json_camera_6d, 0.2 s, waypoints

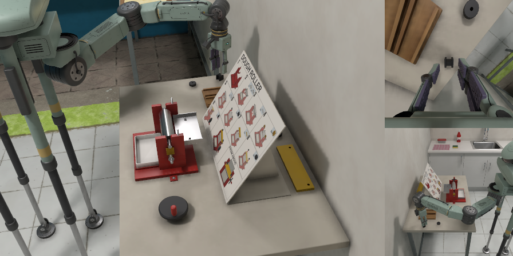R 114 -253 1650, 5 78 62, -66 -44 61, 41. Base. Camera 889, -5 -78 -62
{"arm": {"position": [0.114, -0.253, 1.650], "rotation": [-0.753, 0.438, -0.491, -0.656, -0.441, 0.613], "gripper": 0.041}, "base": [0.000, 0.000, 0.000]}

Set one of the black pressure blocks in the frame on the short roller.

{"arm": {"position": [0.115, -0.243, 1.658], "rotation": [-0.755, 0.435, -0.490, -0.653, -0.442, 0.615], "gripper": 0.041}, "base": [0.000, 0.000, 0.000]}
